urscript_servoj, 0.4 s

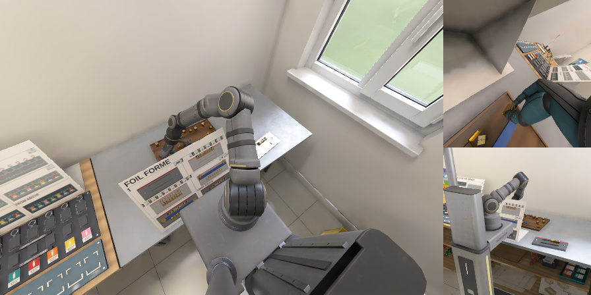R joints 35 59 48 99 -5 41 -97, 449 123 66, 0 0 -100, -15 99 0, 5, tips 13 27 105, 13 53 105, 6 37 57. Torso joints 588. Base. Head -34 58. Camera -3 120 766, 44 -30 -84, -57 -82 0
servoj([0.6169, 1.0384, 0.8348, 1.7316, -0.0920, 0.7127, -1.6955])
rq_move(238)
set_thumb([0.013, 0.027, 0.105])
set_index([0.013, 0.053, 0.105])
set_middle([0.006, 0.037, 0.057])
set_torso([0.588])
set_base([0.000, 0.000, 0.0000])
set_head([-0.6015, 1.0047])

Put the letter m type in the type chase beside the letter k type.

servoj([0.9168, 0.9749, 0.8471, 1.6649, -0.0669, 0.9454, -1.8401])
rq_move(255)
set_thumb([0.013, 0.033, 0.103])
set_index([0.014, 0.047, 0.104])
set_base([0.000, 0.000, 0.0001])
